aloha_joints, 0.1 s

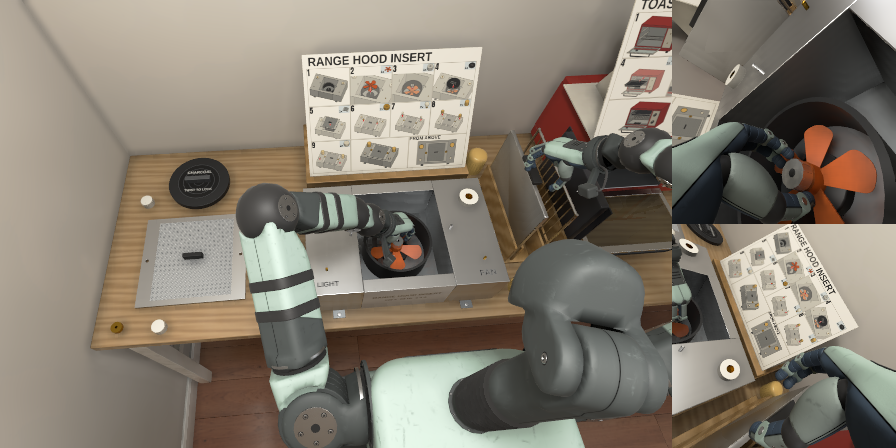R joints 171 54 33 112 52 -26 -57, 460 -273 318, 1 0 -100, 90 43 1, 48, tips 12 9 105, 20 69 106, 5 70 105, -8 34 55. L joints 124 13 38 111 8 1 -57, 457 -10 75, -1 0 -100, -47 88 1, 37, tips 13 -15 104, 20 -64 105, 5 -65 105, -8 -34 55. Torso joints 741. Base. Camera 22 194 975, 48 -5 -87, -9 -100 1
[2.157, 0.226, 0.660, 1.931, 0.133, 0.021, -0.997, 0.46, 0.013, -0.015, 0.104, 0.020, -0.064, 0.105, 0.005, -0.065, 0.105, -0.008, -0.034, 0.055, 2.976, 0.936, 0.579, 1.958, 0.904, -0.459, -0.988, 0.59, 0.012, 0.009, 0.105, 0.020, 0.069, 0.106, 0.005, 0.070, 0.105, -0.008, 0.034, 0.055, 0.741, 0.000, 0.000, 0.000]

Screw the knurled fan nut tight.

[2.177, 0.139, 0.764, 2.029, 0.435, 0.316, -0.446, 0.45, 0.013, -0.015, 0.105, 0.020, -0.064, 0.105, 0.005, -0.065, 0.105, -0.008, -0.034, 0.056, 2.975, 0.937, 0.578, 1.958, 0.903, -0.457, -0.989, 0.60, 0.013, 0.009, 0.105, 0.019, 0.070, 0.106, 0.005, 0.069, 0.105, -0.008, 0.034, 0.055, 0.742, 0.000, 0.000, 0.000]
